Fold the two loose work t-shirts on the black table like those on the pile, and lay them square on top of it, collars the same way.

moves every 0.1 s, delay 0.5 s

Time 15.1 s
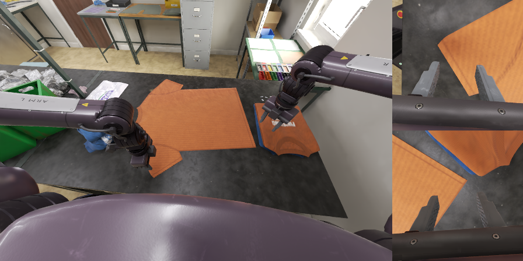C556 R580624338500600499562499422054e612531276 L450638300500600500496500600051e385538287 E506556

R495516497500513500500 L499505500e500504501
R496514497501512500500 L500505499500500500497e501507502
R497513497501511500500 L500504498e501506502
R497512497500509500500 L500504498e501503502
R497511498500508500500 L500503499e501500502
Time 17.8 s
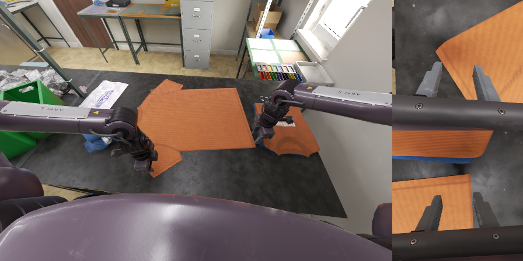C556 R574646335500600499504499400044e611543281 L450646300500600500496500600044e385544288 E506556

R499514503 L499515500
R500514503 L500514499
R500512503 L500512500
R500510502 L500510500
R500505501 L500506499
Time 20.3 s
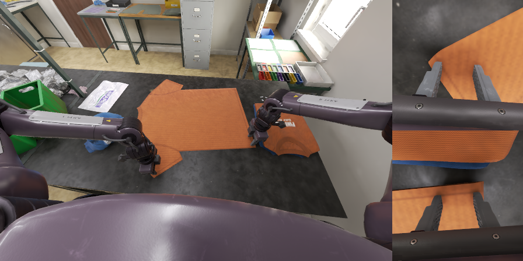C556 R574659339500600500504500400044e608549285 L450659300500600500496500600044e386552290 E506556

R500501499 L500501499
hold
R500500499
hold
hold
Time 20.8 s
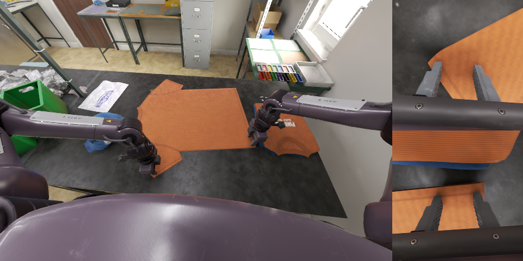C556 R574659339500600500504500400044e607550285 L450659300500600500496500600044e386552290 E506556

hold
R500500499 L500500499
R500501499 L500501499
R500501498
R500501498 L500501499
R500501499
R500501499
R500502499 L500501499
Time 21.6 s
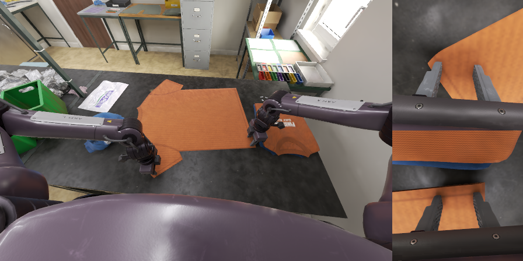C556 R574660339500600500504500400044e607550286 L450659300500600500496500600044e386553290 E506556

hold
hold
R500502499 L500501500
R500503499
hold
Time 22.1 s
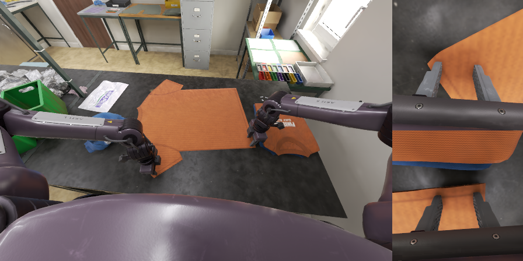C556 R574661339500600500504500400044e607551286 L450660300500600500496500600044e387553291 E506556

L500501499
hold
hold
hold
L500502499
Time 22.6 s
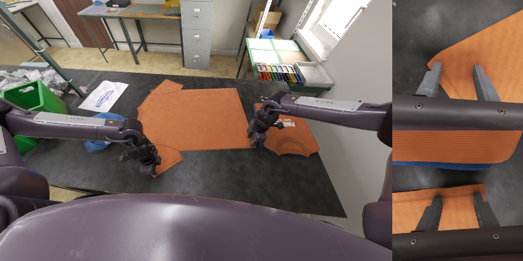C556 R574661339500600500504500400044e607551286 L450661301500600500496500600044e387553291 E506556

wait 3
R500502499500500501494 L500501499500500500494
hold
R500503499500500500500
hold
hold
L500502499
R500502498500500500496 L500502499500500500496
hold
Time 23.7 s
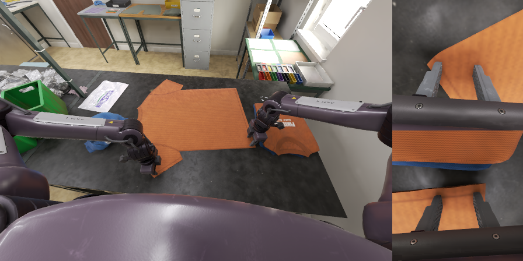C556 R574661339500600501504501400039e607551286 L450661301500600500496500600044e387553291 E506556

R501503498 L499501499
hold
R501502498499500500495 L500501499500500500495
L500502499
R500503498500500500500
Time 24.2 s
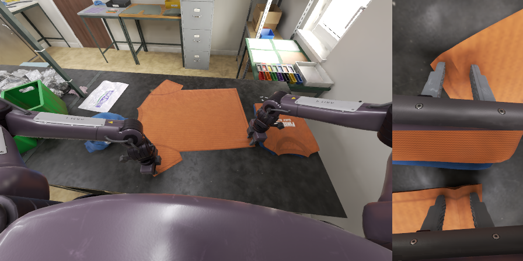C556 R574661339500600501504501400034e607551286 L450661301500600500496500600035e387553291 E506556

hold
R501502497500500500495 L500501499500500500495
hold
hold
L500502499
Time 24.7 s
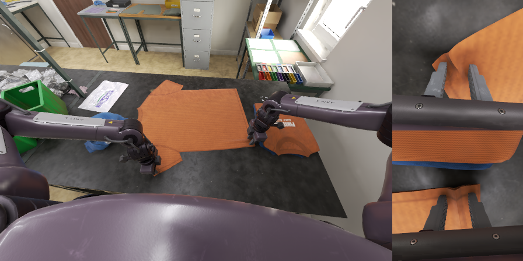C556 R574661339500600500504500400030e607551286 L450661301500600500496500600030e387553291 E506556

R501502498499500500496 L500502499500500501496
hold
hold
R500503498 L499501499
R500503498500500500495 L499501499500500500494
R501502498 L500502499
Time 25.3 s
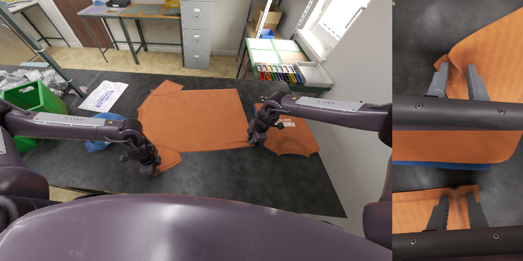C556 R574661339500600501504501400025e607551286 L450661301500600500496500600025e387553291 E506556

hold
hold
R501503498500500500495 L500502499500500500496
hold
hold
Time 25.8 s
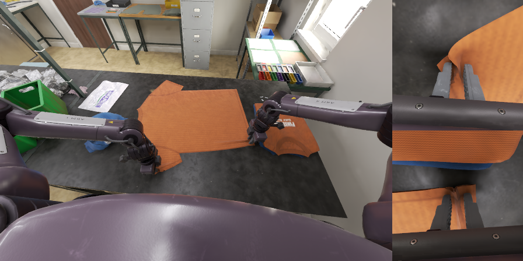C556 R574661339500600501504501400017e607551286 L450661301500600500496500600016e387553291 E506556

L500501499
R500503498499500500496 L500501499500500500496
L500502499
hold
hold
R501502498500500500497 L500502499500500500497
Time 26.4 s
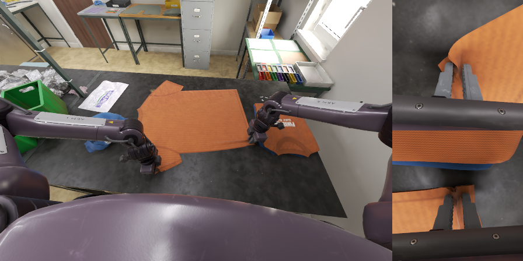C556 R574661339500600501504501400013e608551286 L450661301500600500496500600013e387553291 E506556

hold
R501503497 L500501498500500500503
hold
L500502499500500500495
R501503497499500499490
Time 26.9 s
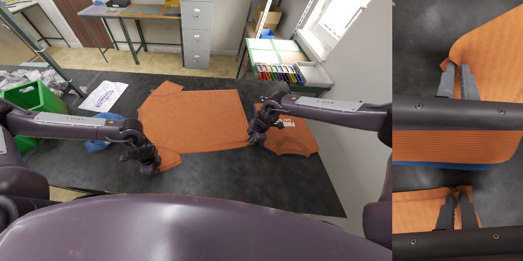C556 R574661339500600501504501400005e607551286 L450661301500600500496500600004e387553291 E506556

hold
hold
hold
hold
hold
hold
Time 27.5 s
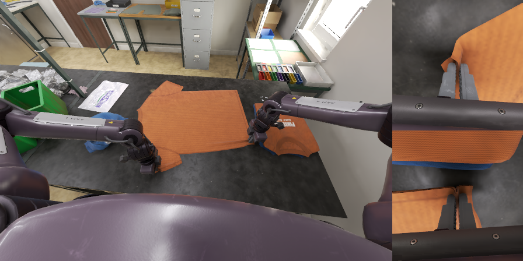C556 R574661339500600501504501400004e607551286 L450661301500600500496500600005e387553291 E506556

hold
L500501499
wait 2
R500500496 L499498497
R500497493 L499495494
R500494490 L499493491
R499492489500500501500 L499492489499499500500
R499493487 L499494487
R499496486 L499496485e495505494
R499497485 L499498485e495508493
R498497484 L498498484e495506493
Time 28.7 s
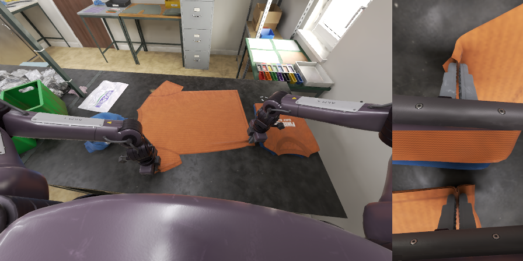C556 R574660338500600500504500400004e608550285 L450660299500600500496500600004e386553290 E506556

R498498484 L498498484
R498498484 L498498483
R499498483 L498498482
R498498482 L498499482
R498499481 L498499481
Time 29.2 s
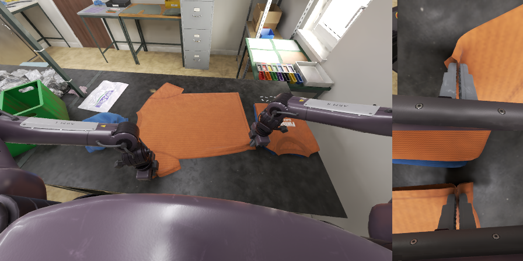C556 R573658331499600500504500400004e612549281 L449657293500600499495501600004e383554286 E506556

R498499480 L498499480
R498499480 L498499480e496506492
R498499482 L499500481e497510491
R498500486 L503500486500501499500e497518487
R499500491 L505500491e495524484
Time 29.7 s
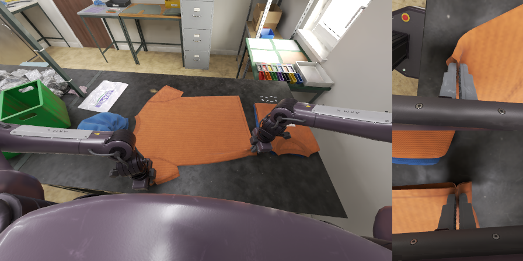C556 R572657322499600500504500400004e616549276 L448656284500600499495501600004e381555283 E506556

R500500493 L499500493e494523477
R500500495 L494500496500500501500e494517479
R499499497 L495500497e497508489
L498500499
hold
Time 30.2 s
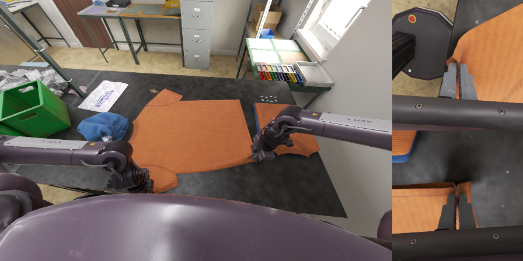C556 R571656313499600500504500400004e619549271 L448656275501600500496501600004e378560277 E506556

hold
hold
hold
R500499499499500499500 L500498500500499500500
L500497502
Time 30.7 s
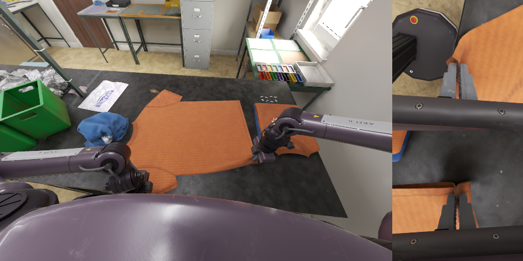C556 R571656312499600500504500400004e620549270 L447656273500600499496501600004e376567269 E506556

R500499501499501500500 L500497503
R500498501498501500500 L500496504
R500497500498500500500 L500494506499500500500
R500497501498500500500 L500492507
R500497502497500500500 L500490509499500500500
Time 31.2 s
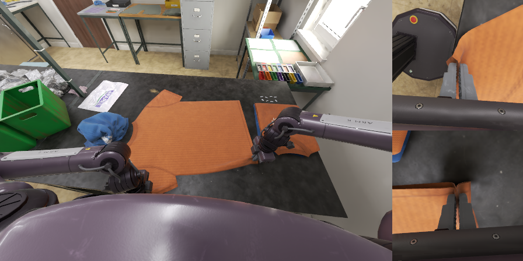C556 R571656312500600499504499400004e620549271 L447655274500600499495501600004e376567270 E506556

R500497502497500500500 L500488510498500500500
R499496502497500500500e493495509 L499485513498500500500
R500495503497500500500 L499483514498500500500e502491508
R500495503496500500500 L500481516498500500500e502484512
R500495503496500500500 L500480518e504479514
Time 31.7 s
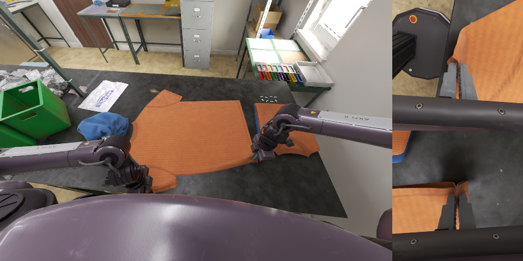C556 R571655313500600495503495400004e618549273 L447652277500600498495502600004e376566271 E506556

R500495503496500500500 L500478519498500500500e504477513
R500495504496500500500 L499477519498500500500e505476512
R500495504496500500500 L499477520498500500500e504477511
R500495504496500500500e495499507 L499477521498500500500e506477510
R500495504497500500500 L500477522498500500500e508476511
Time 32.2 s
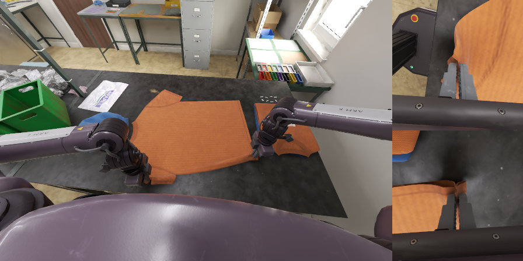C556 R571653314500599488503488401004e616546277 L447643286500600495495505600004e377562274 E506556

R500496504496499499500 L500478523498500500500e507479510
R501496505496500499500 L500481523e509479510
R500497505496500500500 L499483524499500500500e511479510
R500497505496500500500 L499485525498500500500e512479511
R500497505496500500500 L500488525498500500500e512478511
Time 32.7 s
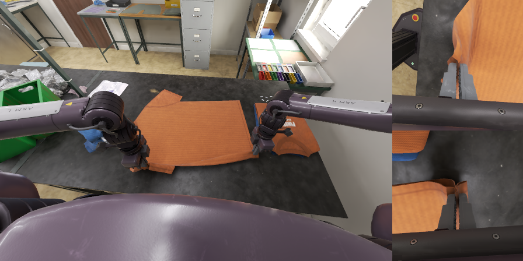C556 R571650317500598481503481402004e612545280 L446631297500600491495509599004e379548280 E506556

R500498505496500500500 L500492525499500500500e515479512
R500499504496500500500 L500495525499500500500e515481512
R500500504496500500500 L500498525498500500500e516486514
R500500505496500500500 L499502525e517492515
R500500505496500500500e485499512 L499506524499500500500
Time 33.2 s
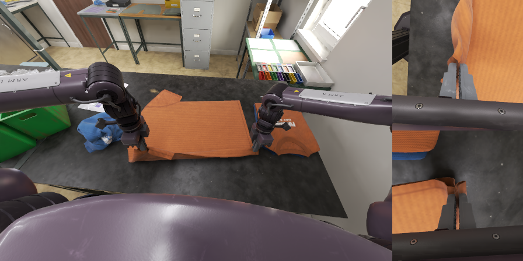C556 R571649320501596473503473404004e607545285 L446622311500599487495513599004e383537284 E506556

R500501505497500500500e483497512 L499509524498500500500
R500501505497500500500e482499512 L499513524498500500500
R500502504496500500500e481504512 L500516523
R500503504496500499500e482506512 L500518523499500500500
R500503504496500499500e482508512 L499519522498500500500
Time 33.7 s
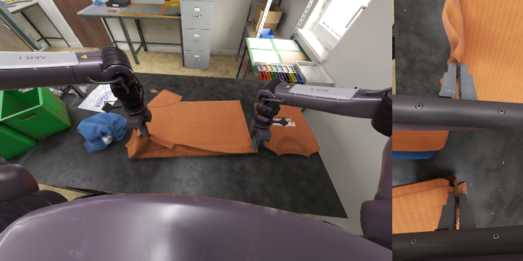C556 R571649324500594466503466406004e602546290 L446621325500599484495516599004e391528290 E506556

R500503504496500500500e482508512 L500520522
R500504504496500500500e479506511 L500521521499500500500e520517518
R500504503496500500500e477507512 L500522520498500500500
R500504503496500500500e475507511 L499522519
R500504503496500500500 L499521519499500500500
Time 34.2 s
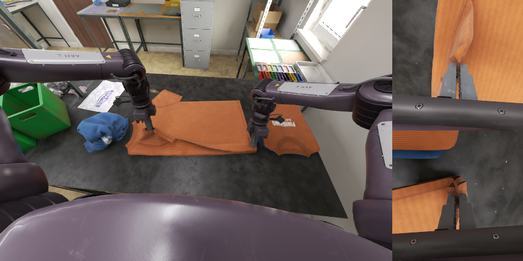C556 R571650327501591460503460409004e594546295 L445629339500598480495520598004e400530299 E506556

R500503503497499500500 L499519518499500500500
R500503502497500500500 L500518516499500500500
R501503501496500500500 L501516514498500500500
R501503500496500500500 L500514512
R500502500497500500500 L500511511499500500500
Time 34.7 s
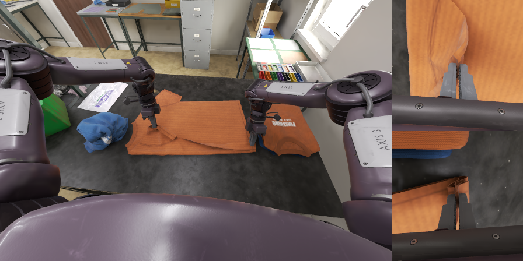C556 R571653329501588453503453412004e584548300 L445642351500597477495523597004e411538308 E506556

R499501499 L499509508499500500500
R499500497e487513502 L500507506499500500500
R500500495499500500500e489511500 L500505505
L501504504
R500500495 L500503502499500500500
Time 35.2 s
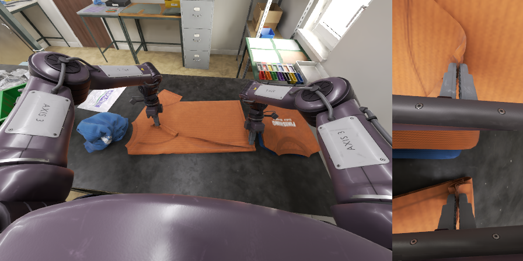C556 R571655332501585447503447415004e573554303 L445651360501596473496527596004e423546313 E506556

R500499495 L499500502
hold
R500499495
hold
hold
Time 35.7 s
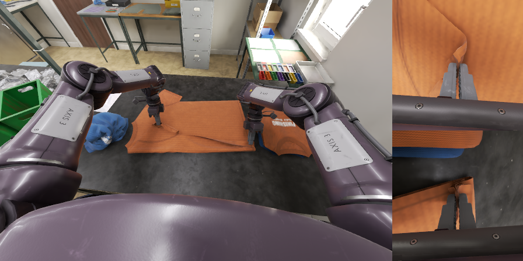C556 R571656332501584446503446416004e568558304 L445655364501596472496528596004e432552315 E506556

hold
hold
L500499496
R500499495 L500499495
hold
hold
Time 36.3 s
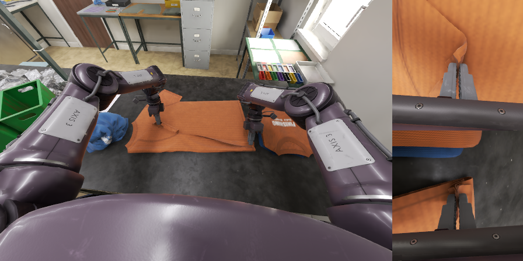C556 R571656332501584445503445416004e569558304 L445655365501596471496529596004e435554316 E506556

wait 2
R500499498500500500510 L500499498500500500510
R501499499501500500520 L500499499501500500521
R500499500502500500500 L500499500502500500500
R500498500503500500500 L499498501502500500500
R500498500504500500500e508492499 L500498501502500501500
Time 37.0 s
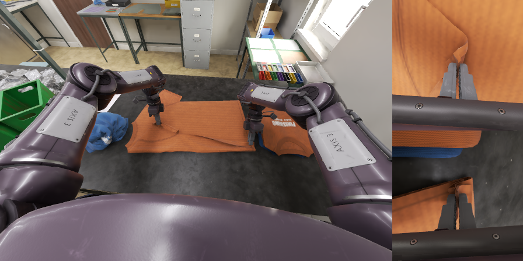C556 R571656332501584445503445416004e569558304 L445655365501596471496529596004e434554316 E506556

R501498500504500500500e507491500 L500498501502500501500
R500499500503500500500e502497499 L501498500502501500500
R499499501503500500500e500498501 L500498501
R499499501503500500500e501499500 L499499503502500500500
R501499503504500500500 L499500506503500500503
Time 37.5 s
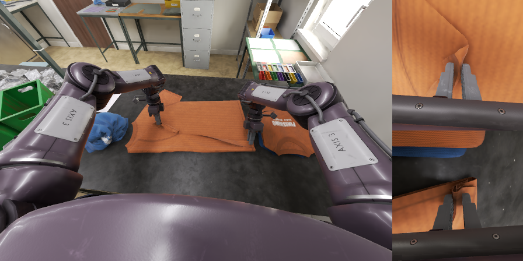C556 R571656333501585448503448415020e571557304 L444655366501596473496527596018e433553316 E506556

R501500505505500500503 L500500509504500500500
R500500507507500500504 L500499512505500500505
R500500508508500500500 L500500514506500500500
R500500509509500500505 L500500515507500500508
R500500510510500500500 L499499514507500500500e505509499
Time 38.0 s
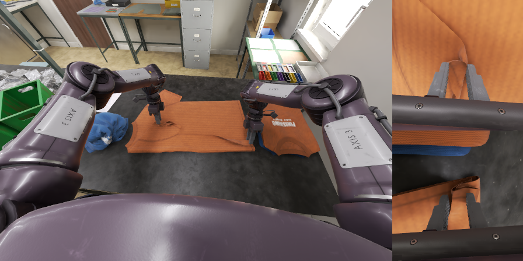C556 R570655335501588453503453412024e575552303 L444655368500597477496523597025e433553316 E506556

R499499510510500501500 L499499512507500500500e502509500
R499499510510500501500 L499499509507499500500e498506500
R500499510510500500504e511501495 L499497507506500500500e497504499
R500499510510500500500e510503495 L499493507505500500500e499500499
R500499509509500500500e510504495 L500490507505500500503
